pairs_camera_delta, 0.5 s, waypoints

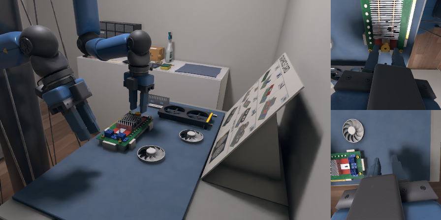R -185 52 556, 39 88 25, -29 38 -88, 28. L -95 -9 811, -6 91 40, -85 -26 46, 33. Base. Camera 1253, 6 -91 -41

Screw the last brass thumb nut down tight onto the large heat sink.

R: position x=-34 y=+34 z=-83 rotation rx=-1.4 ry=+15.5 rz=+7.3 | L: position x=-1 y=-23 z=+26 rotation rx=+2.1 ry=-28.8 rz=-12.5 grip=+2 | base forward=+0 left=+0 turn_left=+0.0
